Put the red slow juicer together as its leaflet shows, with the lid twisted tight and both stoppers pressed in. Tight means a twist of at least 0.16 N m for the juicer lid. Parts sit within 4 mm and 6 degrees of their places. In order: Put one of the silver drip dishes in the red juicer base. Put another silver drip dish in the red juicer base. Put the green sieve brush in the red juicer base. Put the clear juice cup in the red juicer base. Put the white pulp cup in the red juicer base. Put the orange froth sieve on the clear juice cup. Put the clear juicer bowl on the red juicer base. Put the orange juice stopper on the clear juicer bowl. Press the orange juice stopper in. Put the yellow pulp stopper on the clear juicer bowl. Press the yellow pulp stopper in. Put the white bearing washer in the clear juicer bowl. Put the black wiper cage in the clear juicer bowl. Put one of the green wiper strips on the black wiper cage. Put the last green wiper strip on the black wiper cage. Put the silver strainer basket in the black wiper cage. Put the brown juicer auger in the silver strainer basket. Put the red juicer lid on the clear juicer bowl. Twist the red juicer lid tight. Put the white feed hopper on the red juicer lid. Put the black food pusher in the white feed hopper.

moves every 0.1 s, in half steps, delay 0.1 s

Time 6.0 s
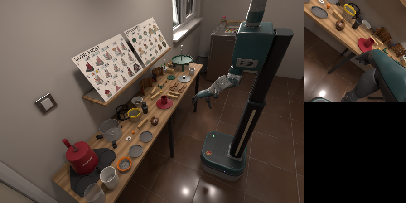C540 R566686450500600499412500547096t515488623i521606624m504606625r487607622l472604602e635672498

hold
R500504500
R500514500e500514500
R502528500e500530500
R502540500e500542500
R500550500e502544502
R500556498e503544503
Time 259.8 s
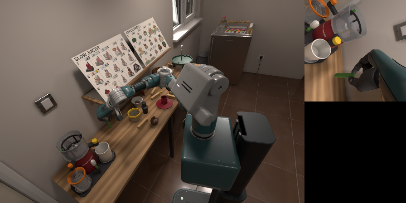C540 R410657407491592538402499479000t517536624i517558625m506545563r490543556l478542550e496619448

R406430452500546502500
R406430454500546502500
R407434457500546502500
R413440458500544502500
R426460465500542502500
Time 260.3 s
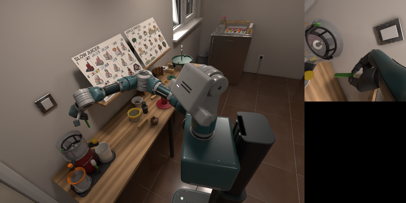C540 R386640396506592538402498520000t517536624i517558625m506545563r490543556l478542550e469609421

R443482473500538502500
R465506484502530502500t501516494i501486495
R485520493502520502500
R498518500
R502508500
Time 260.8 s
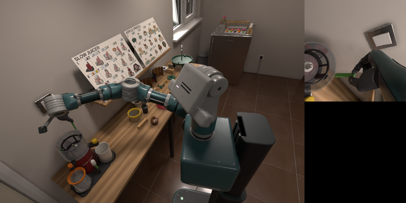C540 R375639391515592535411497546000t517537624i516559625m506545563r490543556l478542550e461608406

hold
R501500496
hold
R501502496
R503512497500502498500
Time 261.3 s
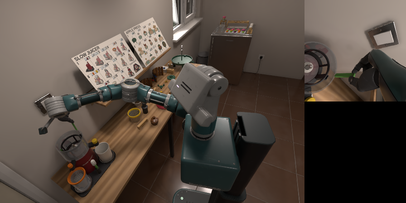C540 R375639391515592535411497545000t517537624i516559625m506545563r490543556l478542550e461609406

R503524495499502496500
R502530492499500494500e494508490
R502530492499500494500t500515494i503485494
R503518495
hold
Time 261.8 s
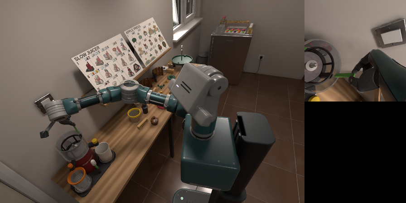C540 R376645390519592535411501546000t516537624i516559625m506545563r490543556l478542550e460611405

hold
hold
hold
hold
R503500497503498503500
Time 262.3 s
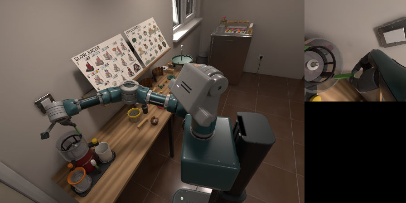C540 R376646390519592535411501546000t515537624i517558625m506545563r490543556l478542550e460611405

R505504495506498510500
R505510495508500512500
R503512497
R500512498502500502500
R502510498
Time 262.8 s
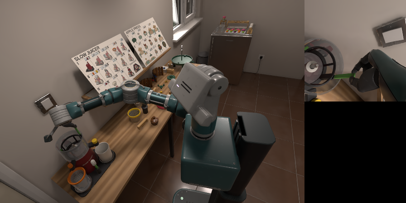C540 R376648390513591538411494546000t515537624i517558625m506545563r490543556l478542550e461612407

R503510497
R503510497t503515494
R503512497
R502510498
R502510498
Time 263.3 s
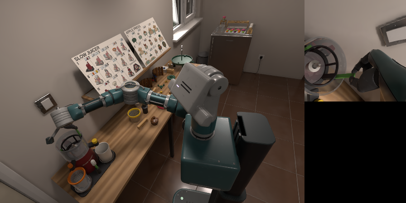C540 R376651390513591538411494545000t516537623i517558625m506545563r490543556l478542550e461614408

R503510497500500502500
R503510497498500502500
R502510498496500501500
R500510498495500503500
R501510496495500503500
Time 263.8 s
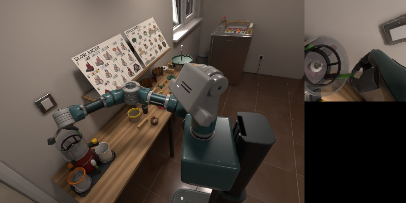C540 R376654390512593536411494546000t516537623i517558625m506545563r490543556l478542550e461616409

R503510497495500503500
R502510498495500503500
R502510498
R503510497
R503512497
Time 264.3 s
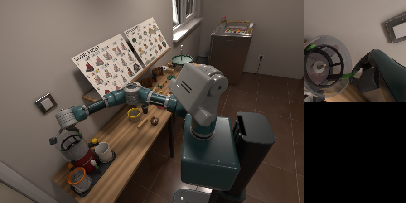C540 R376657390510594533411493546000t516537623i517558625m506545563r490543556l478542550e462618411

R500512498
R500510498
R503510497500500502500
R503510497
R502510498
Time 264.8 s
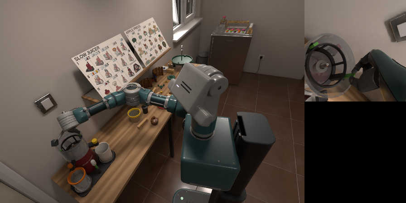C540 R376660390509594533411493546000t516537623i517558625m506545563r490543556l478542550e462619412

R500510498502500498500
R501512496505500497500
R501512494507500495500
R501510494509500496500
R501510494507500495500
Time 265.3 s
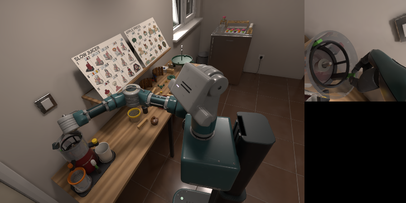C540 R376663390512592537411493546000t516537623i517558625m506545563r490543556l478542550e461620409

R503510497
R502508498
hold
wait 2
R504500499
R506500501e502492502
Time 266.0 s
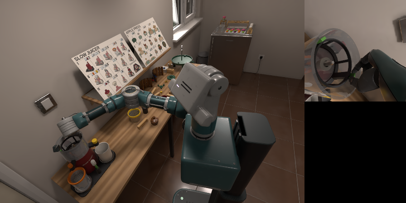C540 R376665390513592538411494545000t516537623i517558625m506545563r490543556l478542550e461621409

R506500501e502494502
Rt502514495i502484494
hold
hold
R506502501
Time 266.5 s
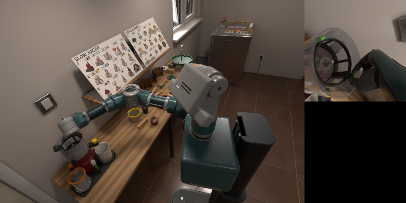C540 R376665390513592538411494545000t517538623i516559625m506545563r490543556l478542550e461620409

hold
R506500501
Rt500513496
hold
hold
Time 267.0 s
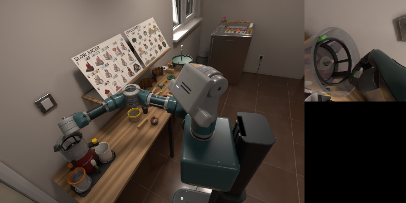C540 R377664390513592538411494545000t518538623i516559625m506545563r490543556l478542550e461620410

Rt500506498i501492498
Rt500500499i500499500
R503498503t500499500i500501500
R503498503t500498500i500501500
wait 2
Ri499501500
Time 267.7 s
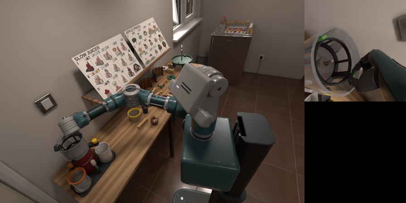C540 R377664390513592538411494545002t519536623i516561625m506545563r490543556l478542550e461620410

Rt499499500
Ri499501499
hold
R503496503t498500500
R503486503
R503472503t496498501i499501500m500499512r500497510l501497509
R504458501t497504499i500495499m500499510r500497509l501497508
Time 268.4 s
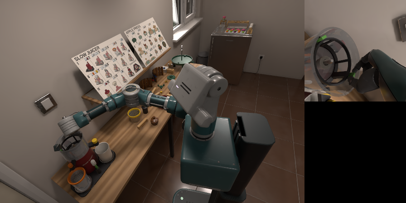C540 R377663390513592538411494545002t519536623i516562625m506544565r490542558l478541553e461619410

R504454501t498510497i501489497m500500504r500499504l501499503
R502466500t498512496i502487496m500500497r500500497l501500498
Rt499508498i501492498r500500497
Rt500501500i500499500m500500497r500500497l500500498
R501498496t499500500i500501500m500500497
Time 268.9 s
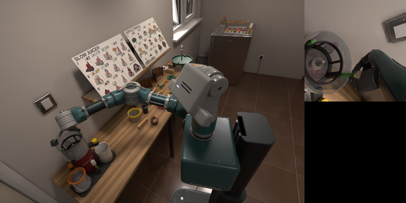C540 R377656391513592538411494546000t517537623i516560625m506544568r490541561l479539555e462617410

Rt500501500
Rt500496501i500506501m500499503r500501499
Rt499483503i499518503m499498520r500500501
Rt499466502i504531502m498520547r500500502l500500501
Rt499462499i506534499m498551552r500500504l500500503
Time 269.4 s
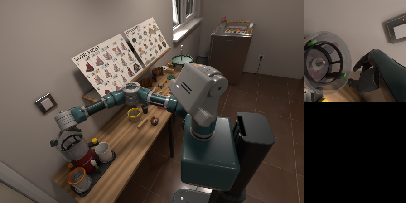C540 R377656391513591538411494546028t515519627i516580628m505543592r490541560l479539554e461616410

Rt500472497i505520498m500555534r500500504l500500504
Rt500484497i505512497m502536510r500501503l500500504
Rt500492498i503506498m502519500r500500502l500500502
Rm501511500r500500502
Rm500507500r500499501l501500501
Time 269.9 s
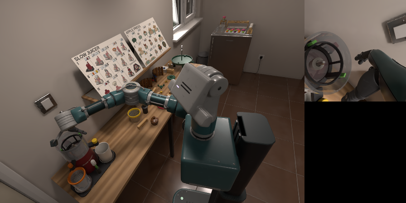C540 R377656391513591538411494545096t515489623i523605624m506604625r490541565l478539559e461616410

Rt500499500r500499501
hold
hold
hold
R507484504498500502500
R518476510495500503500
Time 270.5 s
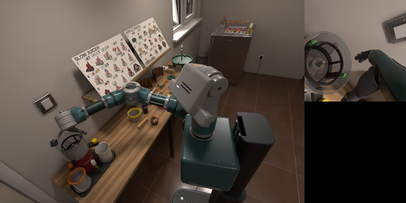C540 R377656391513592538411494545096t515488623i524605624m506606626r490540566l479539560e462616410

R539496527493502505500
R556530541493502505500
R571562557493504505500e554532588
R578576563491504504500e567536593
R584584566491502504500
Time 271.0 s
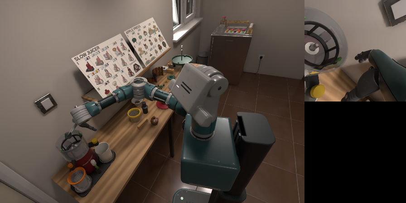C540 R391664403510594531412493548096t515488623i524605624m506606626r490540566l479539560e473621429

R583582568491502504500
R584576574491502504500
R582564582491502504500
R580550594489502504500e612520568
R578540601485500503500e623508562
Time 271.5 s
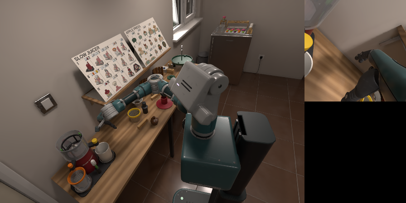C540 R412682423506597523413494550096t515488623i524605624m506606626r490540566l479539560e498630449

R576530609485500503500e628500553
R576526611485500501500
R573522613487500501500
R572524610487500503500
R568526607487500503500
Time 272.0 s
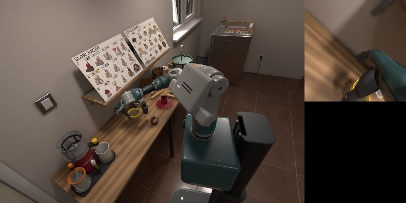C540 R430690451504599510413498550096t515488623i524605624m506606626r490540566l479539560e529630459

R564530598487500503500
R550534577489500504500
R535536553491500504500
R519536527
R508532510498500502500
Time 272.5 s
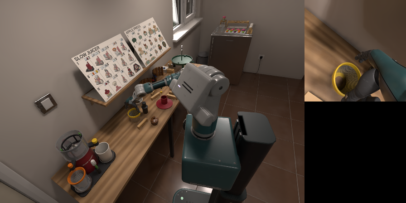C540 R441699469501600501413501550096t515488623i524605624m506606626r490540566l479539560e543630459

R502518500
hold
R502498498
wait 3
R498512498
R498524498500502500500
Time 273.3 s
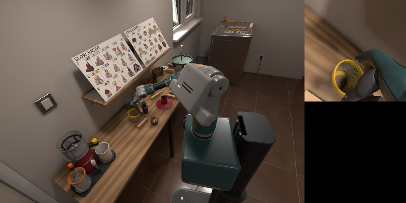C540 R441701469501600501413500550096t515488623i524605624m506606626r490540566l479539560e543631459

R498528498e485500501
R498520498
R500510498
hold
hold
